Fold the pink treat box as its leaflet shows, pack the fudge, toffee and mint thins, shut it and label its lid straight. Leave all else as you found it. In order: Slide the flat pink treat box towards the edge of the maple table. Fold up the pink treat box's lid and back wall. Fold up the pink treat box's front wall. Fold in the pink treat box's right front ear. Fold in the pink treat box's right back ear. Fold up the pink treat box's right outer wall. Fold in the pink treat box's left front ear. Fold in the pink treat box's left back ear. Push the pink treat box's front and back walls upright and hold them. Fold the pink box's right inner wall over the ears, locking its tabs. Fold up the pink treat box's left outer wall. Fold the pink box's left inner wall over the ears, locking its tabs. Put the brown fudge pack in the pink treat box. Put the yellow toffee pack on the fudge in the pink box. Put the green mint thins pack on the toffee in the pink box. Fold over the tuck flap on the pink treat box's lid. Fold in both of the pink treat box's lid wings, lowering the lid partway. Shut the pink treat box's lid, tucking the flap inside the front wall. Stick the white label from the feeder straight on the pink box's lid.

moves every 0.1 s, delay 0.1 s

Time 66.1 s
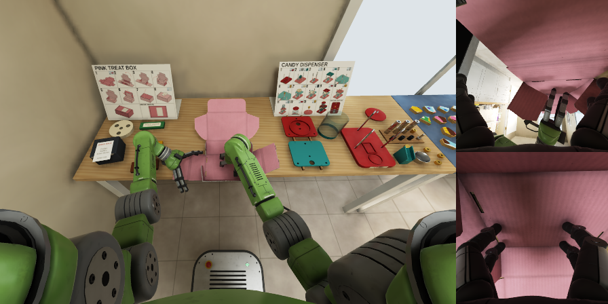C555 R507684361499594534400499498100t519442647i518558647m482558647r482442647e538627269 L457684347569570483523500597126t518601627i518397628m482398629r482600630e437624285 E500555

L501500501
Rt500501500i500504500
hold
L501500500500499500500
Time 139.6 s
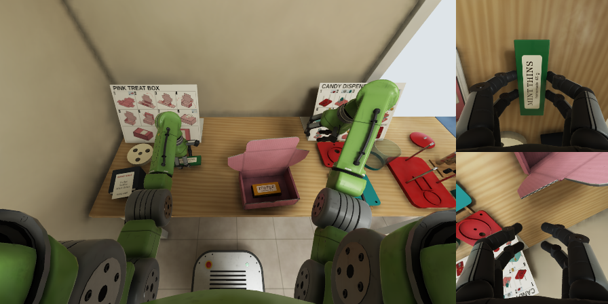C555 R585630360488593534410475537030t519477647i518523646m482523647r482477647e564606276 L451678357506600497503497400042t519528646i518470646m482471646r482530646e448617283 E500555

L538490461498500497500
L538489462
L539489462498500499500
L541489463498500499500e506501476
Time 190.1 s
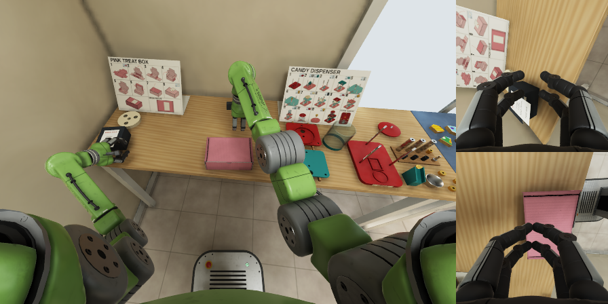C555 R512647384500600501497501400000t518495647i518508647m482506648r482493648e531591309 L377660363511564576510575435025t518521647i518480647m482479646r482521646e425640265 E500555

L449496494515493509500
Ri500496498m500494497 L450497495515494509500
Rt500504498i500494497m500493497r500506497 L462497496511495507500
L483498497
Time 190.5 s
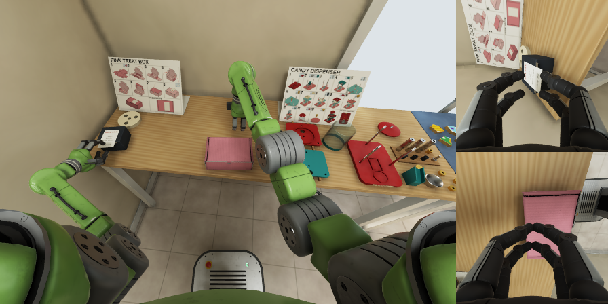C555 R512646384500600501497501400000t518496647i518508647m482506647r482493647e531591309 L355658362497547588505588453025t518521647i518480647m482479646r482521646e420640263 E500555

L498498499
Ri500494498
Rt500503498i500495498m500494497 L503498500501500500500
hold
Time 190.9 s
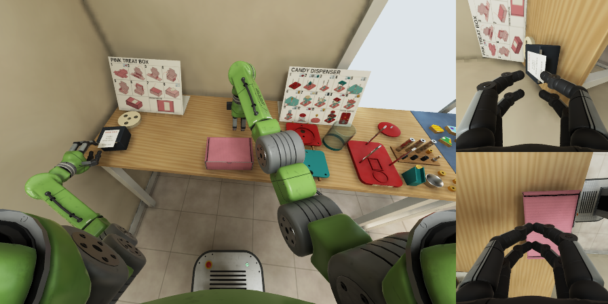C555 R512647384500600501497501400000t518496647i518508646m482505647r482493647e532591309 L350657361493543590503590457025t518521647i518480647m482479646r482521646e419640262 E500555

Rr500505498
R501500499
Rt500503499
Rm500495498
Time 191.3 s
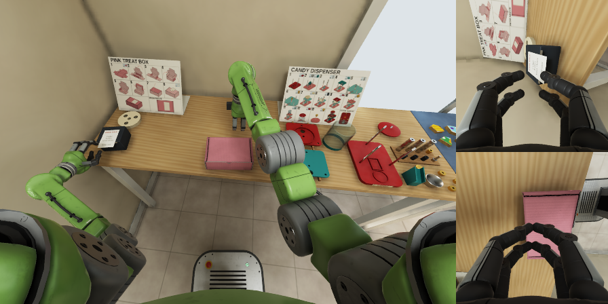C555 R512647384500600501497501400000t518496646i518508646m482505647r482493647e531591309 L350657361493542590503591458025t518521647i518480647m482479646r482521646e419640262 E500555

R502499499i500496498
hold
L501502500501500500500
L501513504507500501500
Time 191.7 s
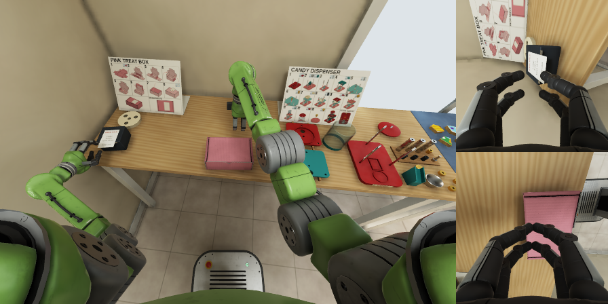C555 R512647385500600501497501400000t518496646i518508646m482506647r482493647e531591309 L350657361493542590503591458025t518521647i518480647m482479646r482521646e419640262 E500555

Rr500504497 L501525508513500501500
Rt500502498 L500532510515500501500
Rr500504498 L499530512515500502500
L499522515511499501500
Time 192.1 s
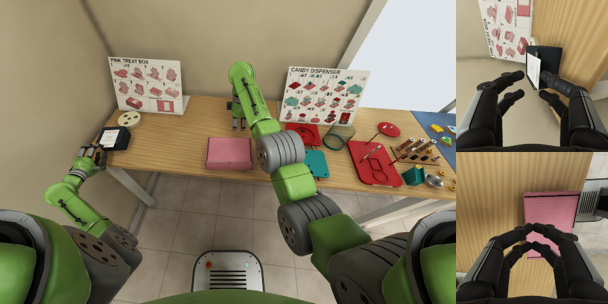C555 R512647385500600501497501400000t518495646i518508646m482505647r482493646e531591309 L350667366493526596502597474025t518521647i518480647m482479646r482521646e418641263 E500555

Rm500496498 L499513519506499501500
Rt500503499 L500504522503500501500
L501500520501500500500
L500498511
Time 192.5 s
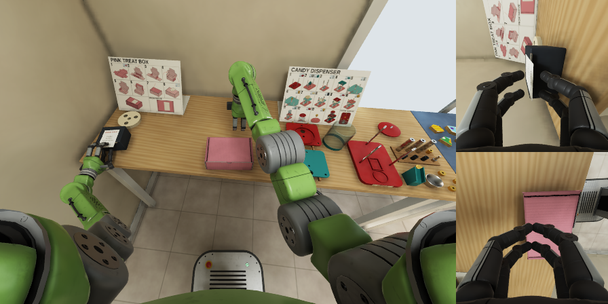C555 R512647384500600501497501400000t518495646i518508646m482505646r482492646e532591309 L349672374493517598501599483025t518521647i518480647m482479646r482521646e413637268 E500555

L501499502
hold
Lt500497500i500504500m500503500r500497500
Lt500495500i500505500m500504500r500496500
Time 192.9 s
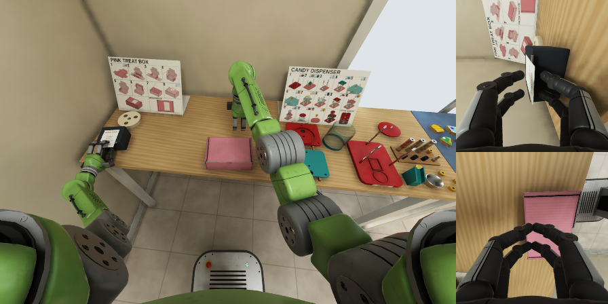C555 R512647384500600501497501400000t518495646i518508646m482505646r482492646e532591309 L349673376493517598501598483025t518521647i518480647m482479646r482521646e412635270 E500555

Rr500504498 Lt500495500i500505500m500504500r500496500
Rt500502499 Lt500495500i500505500m500504500r500496500
Lt500495500i500505500m500504500r500496500
Ri500497499m500497498 Lt500495500i500505500m500504500r500495500
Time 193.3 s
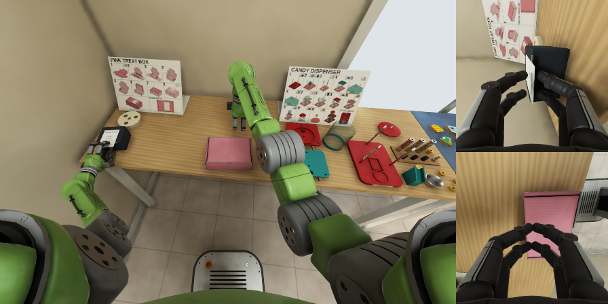C555 R512647384500600501497501400000t518495646i518508646m482505646r482492646e532591309 L349673376493517598501598483013t518514647i518486647m482484646r482516646e412635270 E500555

Lt500495500i500505500m500504500r500495500
Lt500495500i500505500m500504500r500495500
Lt500495500i500506500m500504500r500495500
Lt500496500i500505500m500504500r500495500
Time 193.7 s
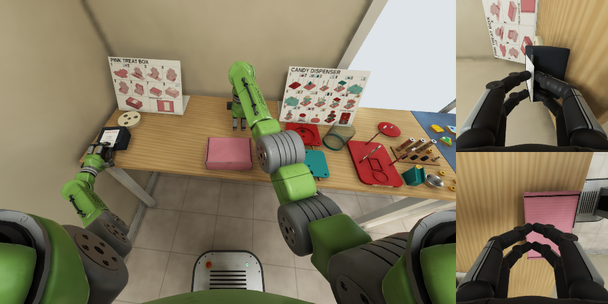C555 R512647384500600501497501400000t518495646i518508646m482506646r482493646e532591309 L349673376493517598501598483000t518508647i518491647m482488646r482510647e412636270 E500555

Lt500497500i500501499m500505500r500495500
Lt500499499i500501499m500505500r500496500
L501497499t500498499i500503499m500503500r500499500
L501493498t500495498i500509497m500505498r500495498
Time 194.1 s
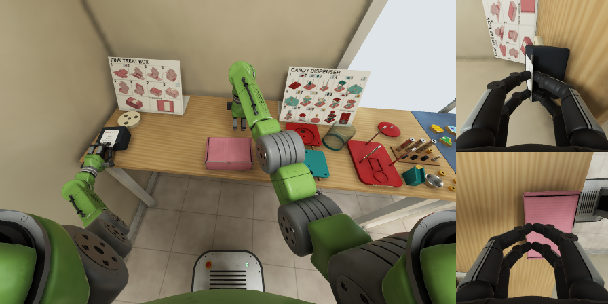C555 R512647384500600501497501400000t518495646i518508646m482506646r482493646e532591309 L349672376493517598501598483000t518507647i518492647m482492647r482506647e412636270 E500555

L501489495
L502484492499500500500i500507497
L502479489498500500500r500495497
L502474488496500500500
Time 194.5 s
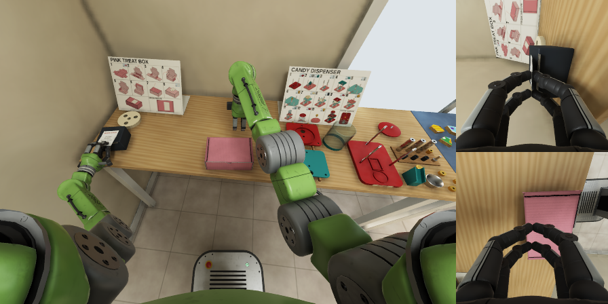C556 R512647384500600501497501400000t518495646i518508646m482506646r482493646e532591308 L349668374492519598502598481000t518506647i518493647m482493647r482506647e414637268 E500555

Rt500503499 L502470488494500500500m500504498
L502466488492501500500
L502466489492501499500
L501478493495500499500
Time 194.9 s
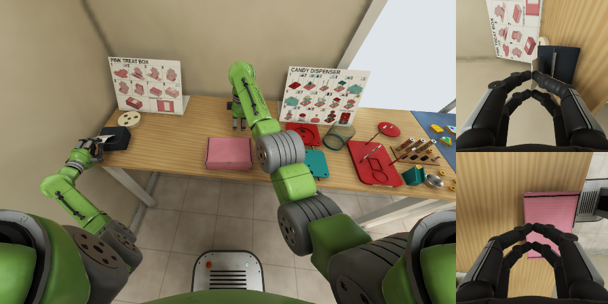C555 R512647385500600501497501400000t518495646i518508646m482506646r482493646e531591309 L349655369493528596502596472000t518506647i518493647m482493646r482506646e417639265 E500555

hold
hold
hold
hold
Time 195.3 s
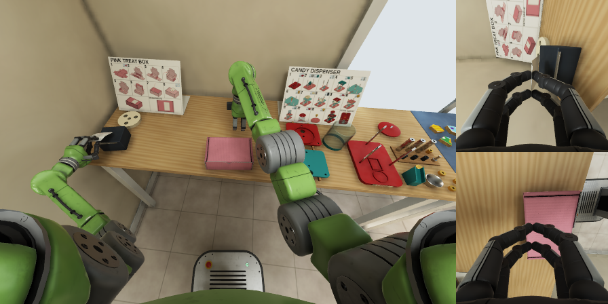C555 R512647384500600501497501400000t518495646i518508646m482506646r482493646e531591309 L349652368493531595503595469000t518506647i518493647m482493646r482506646e417639265 E500555

hold
L502498499
hold
Rt500502499
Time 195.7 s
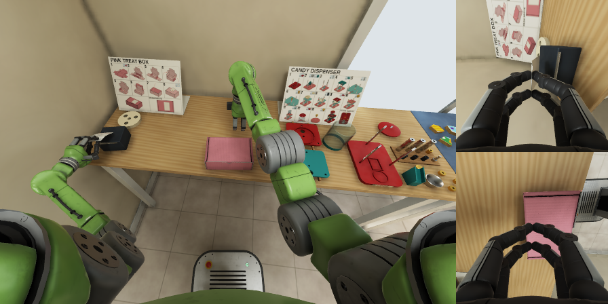C555 R512647384500600501497501400000t518495646i518508646m482506646r482493646e532591309 L350652368493531595503595469000t518506647i518493647m482493646r482506646e417639264 E500555

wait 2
L521498509503500500500
L542497518505500500500
L552498520506500500500
L552497519506501500500
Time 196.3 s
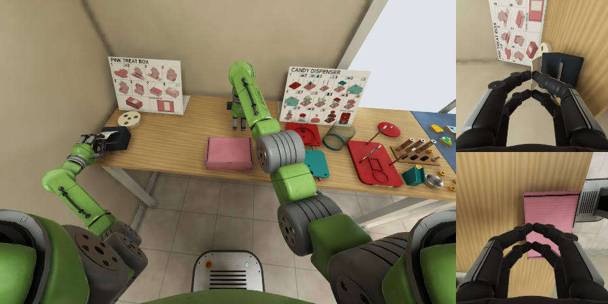C555 R512647385500600501497501400000t518495646i518508646m482506646r482493646e532591309 L358652372493528596503596472000t518506647i518493647m482493646r482506646e423641264 E500555

L553499517505501500500
L552499515505501500500
L553500513504501500500
L553500512504501500500
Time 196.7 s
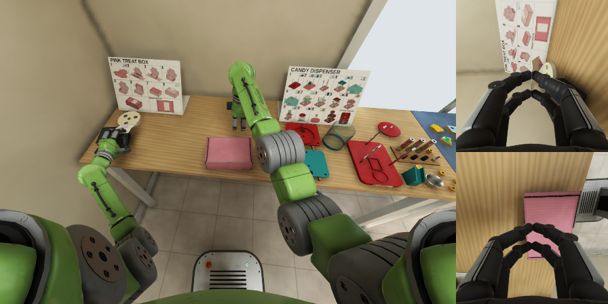C555 R512647384500600501497501400000t518495646i518508646m482506646r482493646e531591309 L379652380494521598503598479000t518506647i518493647m482493646r482506646e434645260 E500555

Rr500503499 L554500510504501500500
L555500509e517507489
L554500507502501501500e515506490
L554500506e513504490
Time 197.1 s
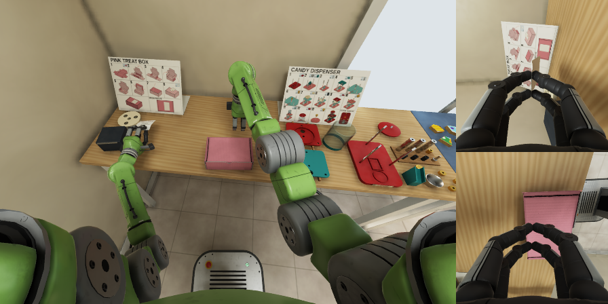C555 R512646384500600501497501400000t518495646i518508646m482506646r482493646e531590309 L402652385494517598503599483000t518506647i518493647m482493646r482506646e443647255 E500555

L554500504502502500500
L555500502
L555500500
L555500498500501500500
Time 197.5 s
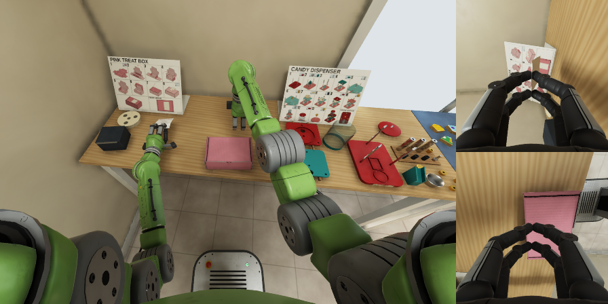C555 R512646384500600501497501400000t518495646i518508646m482506646r482493646e531590309 L428652387496515599502599485000t518506647i518493647m482493646r482506646e448648249 E500555

L555500496499502501500
L554499495
L554499493499501500500
L554499491498502500500
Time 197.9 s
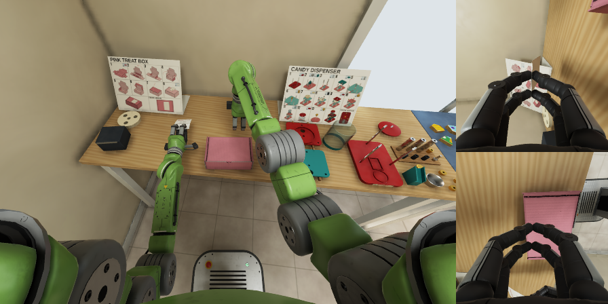C555 R512646385500600501497501400000t518495646i518508646m482506646r482493646e531590309 L448652386497516599501599484000t518506647i518493647m482493646r482506646e450647247 E500555

L553499488497502500500
L552498486497501500500
L552498484497501500500
L552497482497502500500
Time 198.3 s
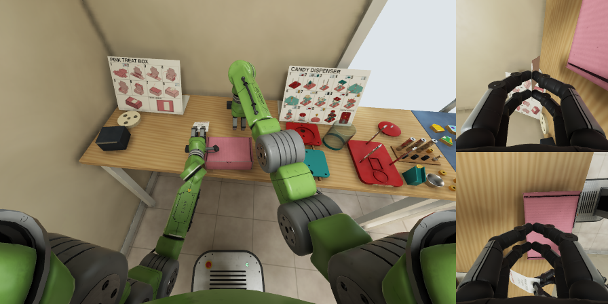C555 R512646385500600501497501400000t518495646i518508646m482506646r482493646e531590309 L473652380499520598500598480000t518506647i518493647m482493646r482506646e451648246 E500555

L550496480496502500500
L549495477495502500500
Rt500503499 L548494474495502500500
Ri500496499 L544496474495502500500
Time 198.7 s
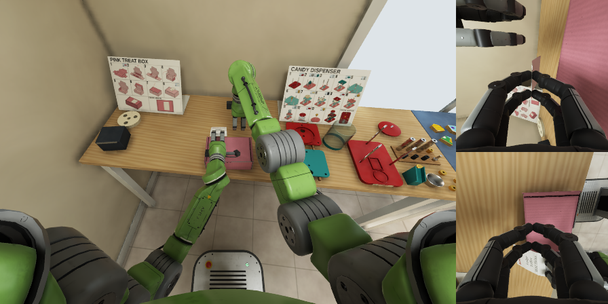C555 R512646385500600501497501400000t518495646i518508646m482506646r482493646e531590309 L494650371501526597500597474000t518506647i518493647m482493646r482506646e453647247 E500555

L531506480496501500500
Ri500496498 L518519486496501500500
Ri500496498 L507524490494501500500
L502523492491500500500
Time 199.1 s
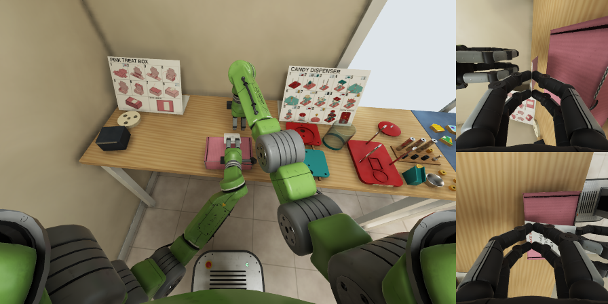C555 R512646385500600501497501400000t518495646i518508646m482506646r482493646e531590309 L505653364502531595499595469000t518506647i518493647m482493646r482506646e454647247 E500555

L500521492489500500500i500506498m500504498r500496499
L500518492488501500500
L499510494492500500500
L500503497497500500500
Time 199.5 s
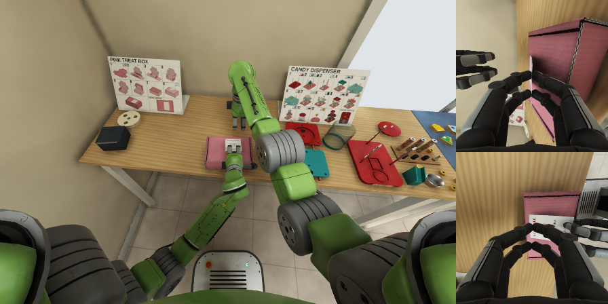C555 R512646385500600501497501400000t518495646i518508646m482506646r482493646e531590309 L506663361502544590499590456000t518506647i518493647m482493646r482506646e454647247 E500555

hold
hold
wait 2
Rt500502498 L499500500
L498500500
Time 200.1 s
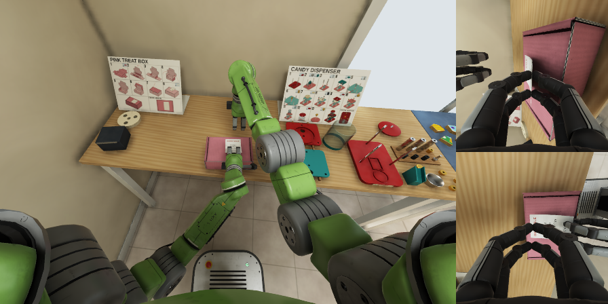C555 R512646385500600501497501400000t518495646i518508646m482506646r482493646e531590309 L506664360502547588499588453000t518506647i518493647m482492646r482506647e454647247 E500555

Rt500502499i500497499
hold
hold
R496506498500500507500 Lt500489495i500515493m500513494r500488494
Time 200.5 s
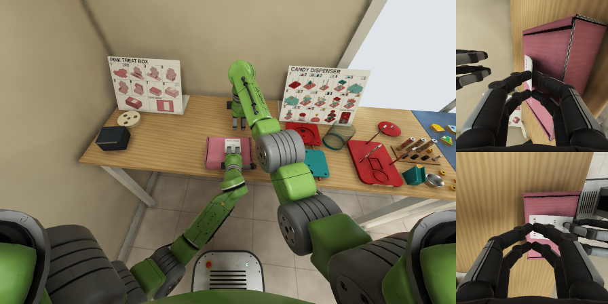C555 R512646385500600501497501400000t518495646i518508646m482506646r482493646e531590309 L505664361502547588499588453000t518506647i518493647m482492646r482506647e454647247 E500555

R493514497500500515500 Lt500481489i500527484m500525485r500476486
R492518497500500519500 Lt500473483i500537474m500535476r500466476
R492517497500500520500 Lt500474483i500537474
R491516497500500520500
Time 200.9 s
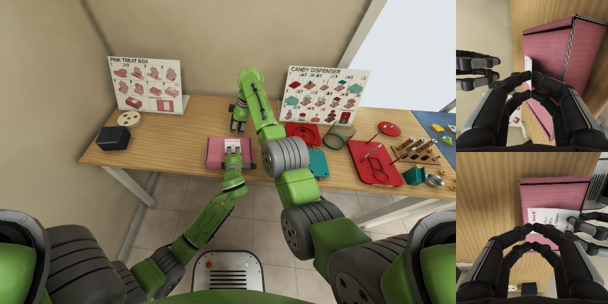C555 R508652384479598501497500400000t518495646i518508646m482506646r482493646e535595308 L505664361502547588499588453000t518504646i518494647m482494645r482505645e454647247 E500555

R491517497500500520500 Lm500533477
R490519497501500519500
R491521497501500518500
R494522498500500512500
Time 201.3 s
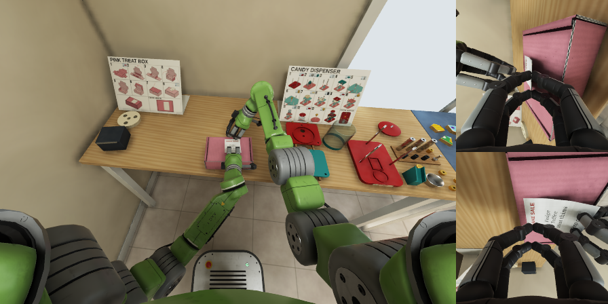C555 R503660383453588501497500400000t518495646i518508646m482506646r482493646e540602306 L505664361502547588499588453000t518504646i518494647m482494645r482504645e454647247 E500555

R497521498500500506500
R498518498
R497514499i500496499 L500500499499500500500
R498513498t500506497i500490496m500490495r500510495 L500502500493500500500
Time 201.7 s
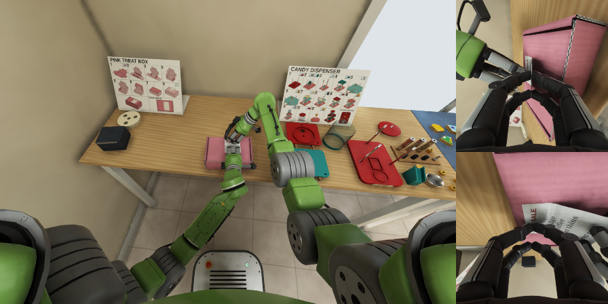C555 R502666384445584502497500400000t518496645i518509646m482506646r482493646e542607306 L505664361502547588499588453000t518504646i518494647m482494645r482504645e454647248 E500555

Rt500515492i500475488m500476487r500524487 L500503502488500500500t500481488i500529482m500526484r500474484
Rt500524485i500464477m500465475r500535476 L500502502490500500500t500493497i500511496m500510496r500491496
Rr500535476 L500501502t500501500i500499500m500499500r500501500
R499511497t501523486m500466476 Lt500501500i500499500r500501500
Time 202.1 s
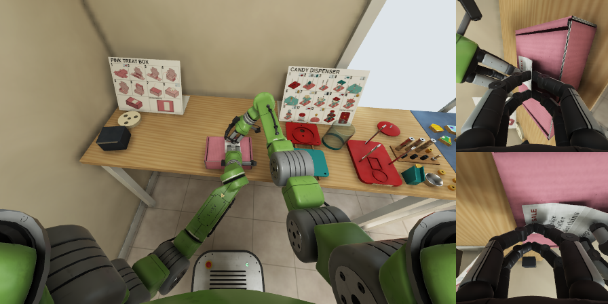C555 R501667385446584502497501400000t518498644i518508644m482504645r482494645e542607308 L506666362502557582498582443000t518505646i518493647m482494646r482505646e457646252 E500555

L500500501t500502500i500498500m500498500r500501500
Lt500502500i500498500m500498500r500502500
Rm500465476 Lt500506500i500495500m500494500r500506500
Rt501523486i500465478r500535476 Lt500512499i500491499m500491500r500512500
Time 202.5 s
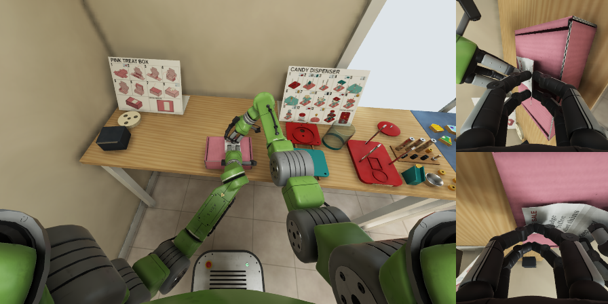C555 R501666385446584502497501400000t518498644i518508644m482504645r482494645e542607308 L506666362502557582498582443000t518507647i518491647m482491646r482507646e457646253 E500555

Lt500512499r500513500
Lt500509500i500495500m500496501r500511501
Lt500505500r500508501
Ri500464478r500536476 Lt500498499i500505499m500503499r500499500
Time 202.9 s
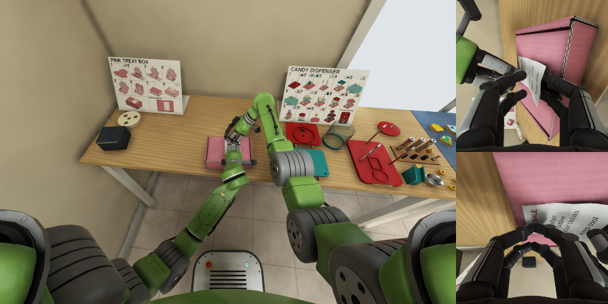C555 R501666385446584502497501400000t518499644i518508644m482504645r482494645e542607307 L506666362502557582498582443022t518520646i518483647m482483646r482518646e457646253 E500555

Lt500490497i500513495m500511496r500490497
Lt500484495i500520491m500519492r500481493
Lt500485494i500519490m500519491r500479491
Lt500495499i500507497m500507497r500491496
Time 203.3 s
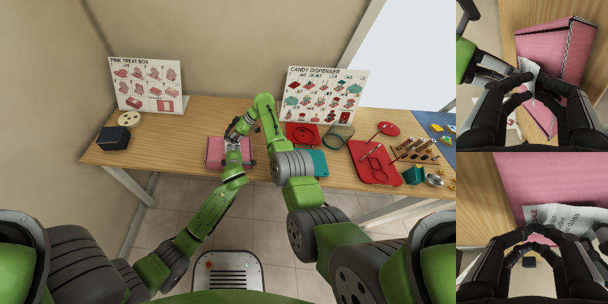C555 R501666385446584502497501400000t518499644i518508645m482504646r482494646e542607307 L506666362502557582498582443000t518510643i518496641m482495642r482508643e457646252 E500555

Lt500498501i500503500m500503500r500495499
Lt500501501i500500501m500500501r500499500
Lt500505502i500496503m500495502r500504502
hold
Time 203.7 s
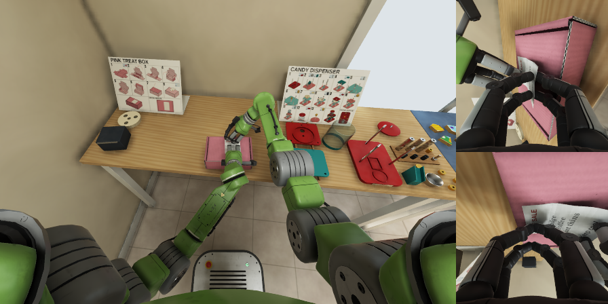C555 R501666385446584502497501400000t518499644i518508645m482504646r482495646e542607308 L506666362502557582498582443000t518510644i518496643m482495643r482509644e457646252 E500555

Li500495502m500495502
Li500496501m500496502r500502501
L500501501t500501501r500502501
Lt500501501i500497501m500497501r500502501
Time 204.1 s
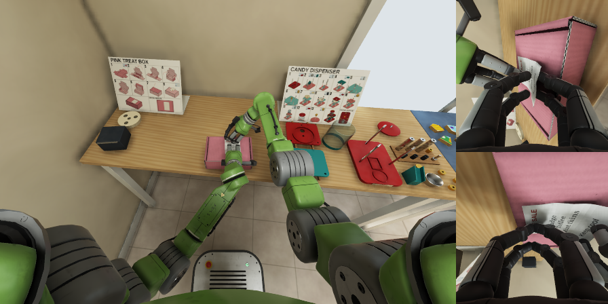C555 R501666385446584502497501400000t518499645i518508645m482504646r482495646e542607308 L506666362502557582498582443008t518514646i518490645m482489645r482512645e457646252 E500555

Lt500501501
Lt500501500r500502500
hold
Lr500501500
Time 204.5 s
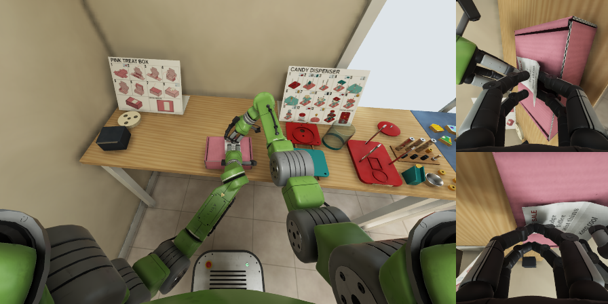C555 R501666385446584502497501400000t518499645i518508645m482504646r482495646e542607308 L506666362502557582498582443011t518515646i518488646m482487646r482515646e457646253 E500555

L499499501t500499500m500501500r500499500
Lt500501500m500499500r500500501
Li500498500m500498500r500501500
Lt500503500i500497500m500497500r500503500
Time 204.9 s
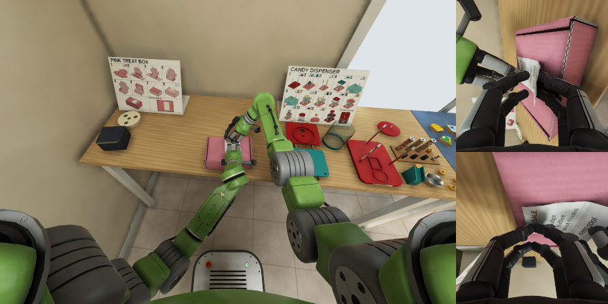C555 R501666385446584502497501400000t518499645i518508645m482504646r482495646e542607307 L506666362502557582498582443012t518516646i518488646m482487646r482514646e457646253 E500555

Lt500503500i500497500m500497500r500503500
Lr500503500
Lt500502500
Li500499500r500502500
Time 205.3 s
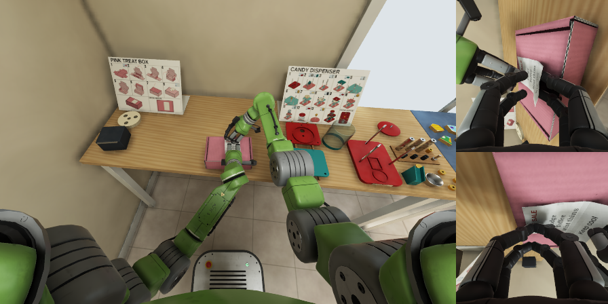C555 R501666385446584502497501400000t518499645i518508645m482504646r482495646e542607307 L506666362502557582498582443018t518519646i518485646m482484646r482517646e457646253 E500555

L500500499499500500500
L500500497498500500500r500502500
L500500495498500500500
L499499493498500500500
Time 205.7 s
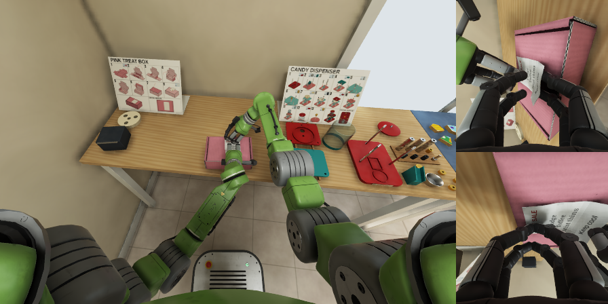C555 R501666385446584502497501400000t518499644i518508645m482504646r482495646e542607307 L506666362502558581498581442020t518520647i518484646m482483646r482518646e457645253 E500555

L499499492498500500500t500499500
hold
Lt500498500
Lr500500498
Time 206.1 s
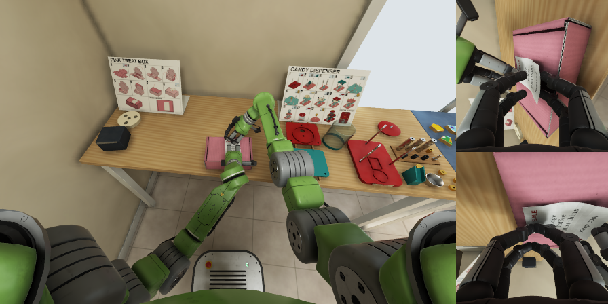C555 R501666385446584502497500400000t518499644i518508645m482504646r482495646e542607307 L505666360502560580498580440019t518519647i518484646m482483646r482519648e457645252 E500555

Lr500499498
L500499497497500500500r500499498
L500498496492500500500r500499498
L500497496491500500500r500499498
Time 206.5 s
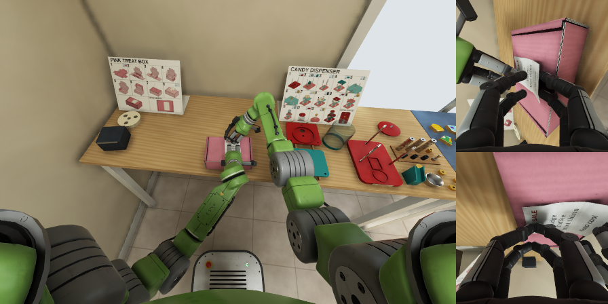C555 R501666385446584502497500400000t518499644i518508645m482504646r482495646e542607307 L505666360502562578498578438018t518518647i518484646m482483646r482519647e457645252 E500555

Li500499500
Lt500501500i500498500m500499500r500500501
Li500497500m500498500r500501501
Lm500498501
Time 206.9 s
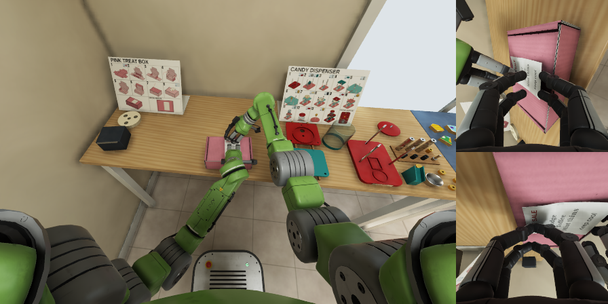C555 R501666385446584502497501400000t518499645i518508645m482504646r482495646e542607308 L506665359502567574498574433020t518519647i518483646m482483646r482518646e458644255 E500555

Li500499501
Lr500500501
L499501501500499500500
hold
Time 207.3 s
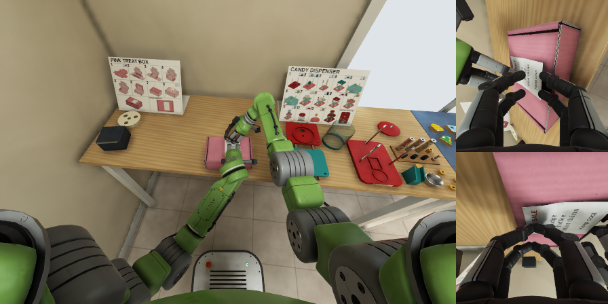C555 R501666385446584502497501400000t518499645i518508645m482504646r482495646e542607308 L506665359502567574498574433022t518519647i518481647m482481647r482520647e458644255 E500555

hold
hold
L499500495
L498498489t500502500i500497500m500498500r500500499
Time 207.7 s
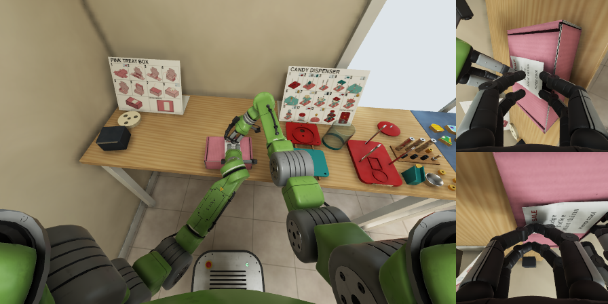C555 R501666385446584502497501400000t518499645i518508645m482504646r482495646e542607308 L505665359501567574499574433022t518519647i518482647m482481647r482520647e458644255 E500555

L494491483t500508500i500492500m500492500r500507500
L488485480501500500500t500508500i500491500m500491500r500509500
L474483480502500500500t500506500r500507500
L460482482504500500500
